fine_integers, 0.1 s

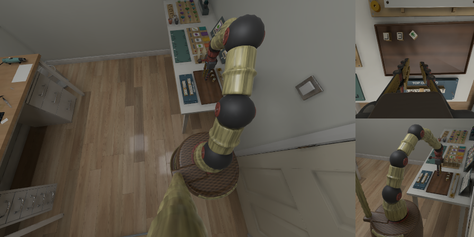R 643 -220 81, 0 0 -100, -100 8 0, 31. Base. Camera 34 175 869, 35 -9 -93, -25 -97 0
64279,-22007,8073,21289,-23102,-20,3133,0,0,0

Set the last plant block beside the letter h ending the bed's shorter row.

63763,-25756,7784,17283,-26201,147,3133,12,-3,1
